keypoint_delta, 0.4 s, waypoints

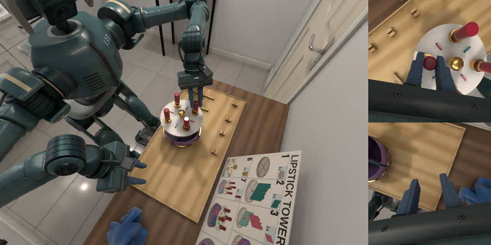R -123 489 115, 47 88 4, 8 0 -100, 34. L 44 504 372, 9 90 -43, -98 0 -21, 20. Base. Camera 701, 0 86 50, 100 0 0

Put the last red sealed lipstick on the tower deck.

L501501499485500499512501505 B500500500
